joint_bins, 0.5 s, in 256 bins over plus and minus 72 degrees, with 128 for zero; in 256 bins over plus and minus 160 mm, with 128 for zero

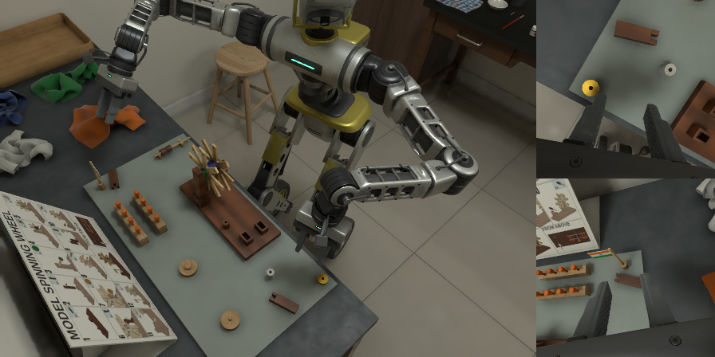R joints 114 71 -102 108 -105 66 50, 531 -340 204, 65 0 -76, -12 -99 -10, 34. L joints 81 58 -72 99 81 -88 46, 501 288 108, 23 -6 -97, 10 -99 9, 44. Torso joints 305. Base. Camera 944 473 938, -52 -36 -77, -59 81 2

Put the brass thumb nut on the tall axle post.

128 128 128 128 128 128 128 79 126 122 122 105 132 118 105 101 128 128 128 128
